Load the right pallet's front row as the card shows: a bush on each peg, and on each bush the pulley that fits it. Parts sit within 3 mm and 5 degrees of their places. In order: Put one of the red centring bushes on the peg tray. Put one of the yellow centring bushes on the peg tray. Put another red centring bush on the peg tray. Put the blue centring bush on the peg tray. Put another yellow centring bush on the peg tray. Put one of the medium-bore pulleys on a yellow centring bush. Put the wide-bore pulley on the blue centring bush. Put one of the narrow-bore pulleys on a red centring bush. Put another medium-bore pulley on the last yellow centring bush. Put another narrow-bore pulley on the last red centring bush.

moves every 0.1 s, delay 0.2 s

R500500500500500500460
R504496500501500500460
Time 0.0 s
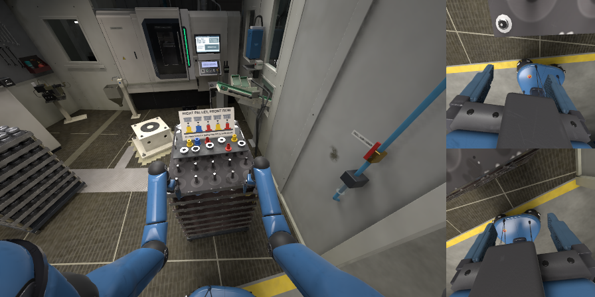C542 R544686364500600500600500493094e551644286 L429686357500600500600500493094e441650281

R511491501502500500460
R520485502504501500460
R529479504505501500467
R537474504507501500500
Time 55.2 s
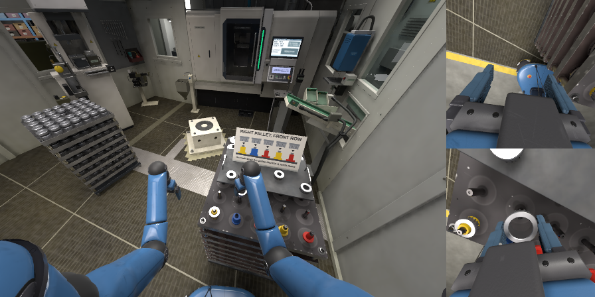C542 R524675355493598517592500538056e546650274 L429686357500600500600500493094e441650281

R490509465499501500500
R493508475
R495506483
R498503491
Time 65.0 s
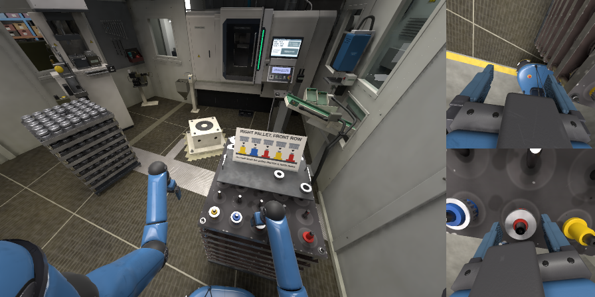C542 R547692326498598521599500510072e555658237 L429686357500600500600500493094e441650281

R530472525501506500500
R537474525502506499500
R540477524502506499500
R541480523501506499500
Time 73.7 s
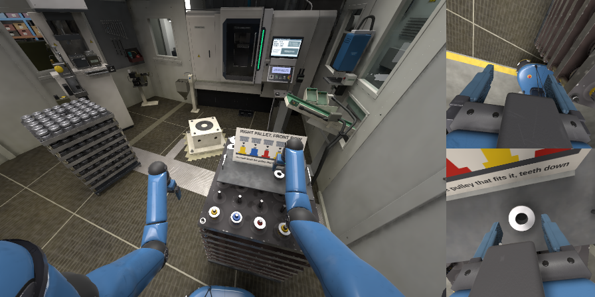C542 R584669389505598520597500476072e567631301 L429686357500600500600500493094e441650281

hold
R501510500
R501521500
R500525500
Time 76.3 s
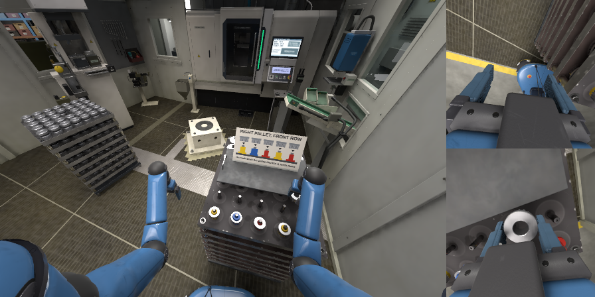C542 R595674347509598520591500458056e566652268 L428686357500600500600500493094e441650281

R513507450499507500500
R512508456499506500500
R510508463499505500500
R507507472499503500500
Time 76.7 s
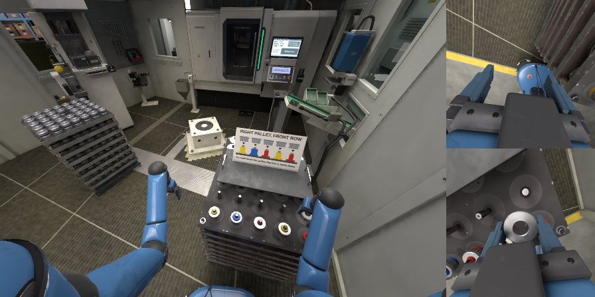C542 R601677323511598519586501449056e561657248 L428686357500600500600500493094e441650281

R505506481499502500500
R502503491
R500501497
hold
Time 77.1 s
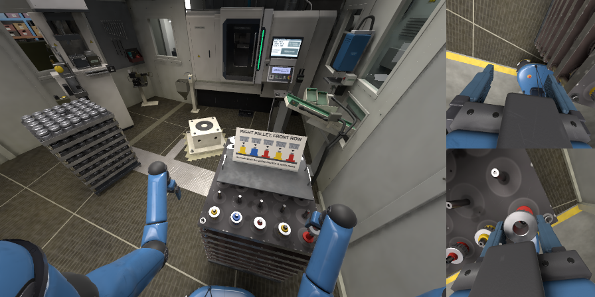C542 R604680312511598517583500445056e558658242 L429686357500600500600500493094e441650281

hold
R500506500
R500514499
R500518499
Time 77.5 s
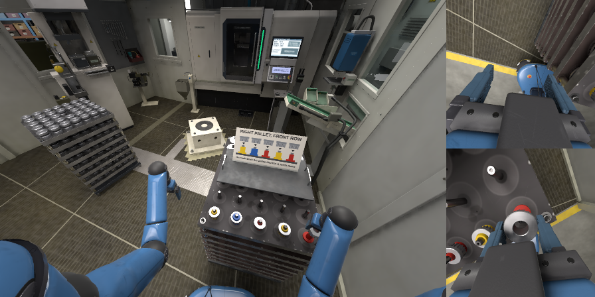C542 R604681312511598517583500445056e557658241 L429686357500600500600500493094e441650281

R500519499
R500521500
R500521500
R499518500
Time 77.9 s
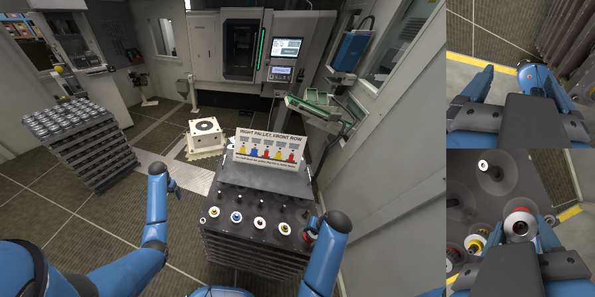C542 R604690312511598517583500445056e556658238 L429686357500600500600500493094e441650281

R499514499500500500516
R500507499
hold
hold
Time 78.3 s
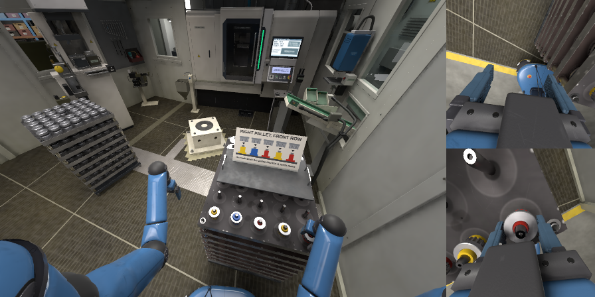C542 R604696311511598517583500445056e555658237 L429686357500600500600500493094e441650281

hold
hold
hold
hold
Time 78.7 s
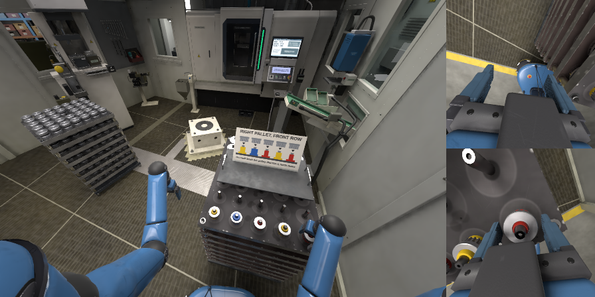C542 R604697311511598517583500445072e554658237 L428686357500600500600500493094e441650281

R500491500500500500521
R501482499501500499500
R505473493503500498500
R510467486505500497500
R514460481507500496500
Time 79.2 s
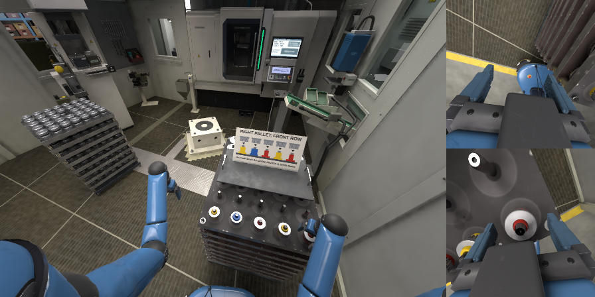C542 R604691311512598518583500445093e554658237 L429686357500600500600500493094e441650281

R515457478507501495500
R514459480507501495500
R512465483506500496500
R509474488504500497500
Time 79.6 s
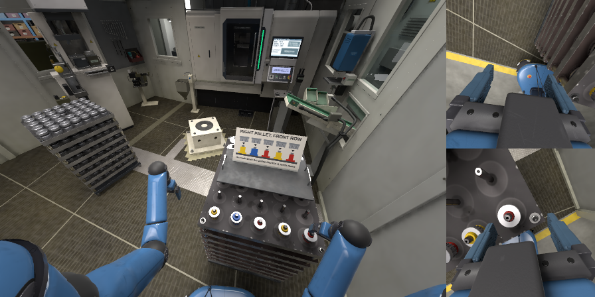C542 R609676304518595527583500445093e553658235 L429686357500600500600500493094e441650281

R507483492502500498500
R504492496501500499500
hold
hold
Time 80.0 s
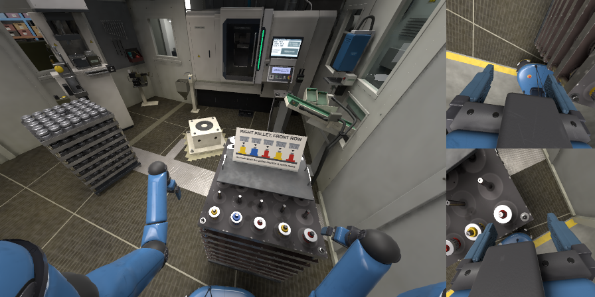C542 R614663298522592534583500445093e553658236 L429686357500600500600500493094e441650281

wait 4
R500499500
hold
hold
hold
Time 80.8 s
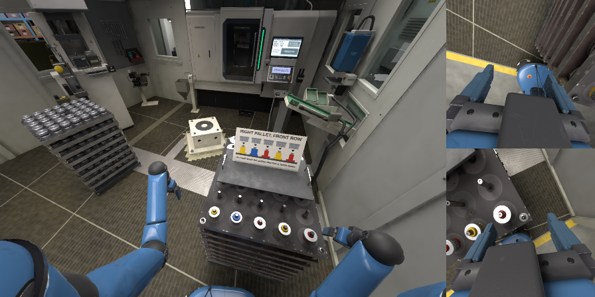C542 R614663298522592534583500444093e553658236 L429686357500600500600500493094e441650281

hold
hold
hold
hold
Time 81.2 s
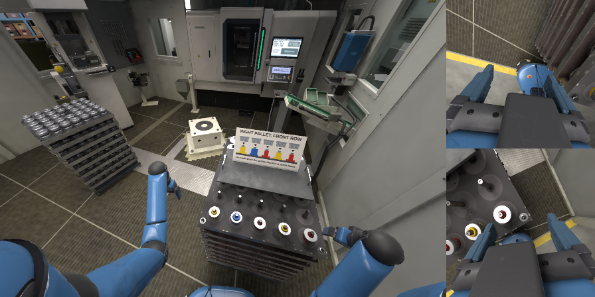C542 R614663298522592534583500444093e553658236 L429686357500600500600500493094e441650281

hold
hold
hold
hold
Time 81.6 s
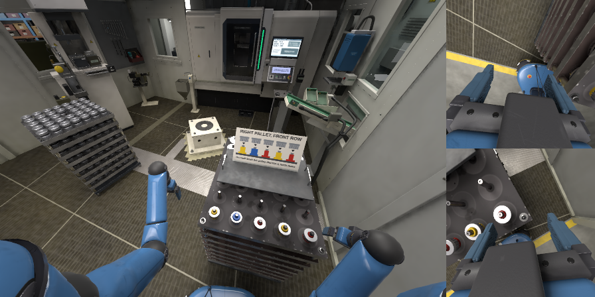C542 R614663298522592534583500444093e553658236 L429686357500600500600500493094e441650281

done
